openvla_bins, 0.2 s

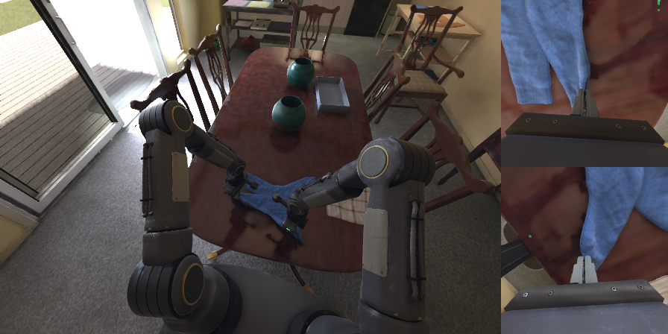R 162 246 820, 0 62 78, 56 -65 52, 2. L -59 129 915, 1 63 78, -56 65 -51, 2. Base. Camera 1577, 0 -63 -78

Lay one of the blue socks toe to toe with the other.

131 114 118 128 128 128 9 132 113 120 128 128 128 0 128 128 128
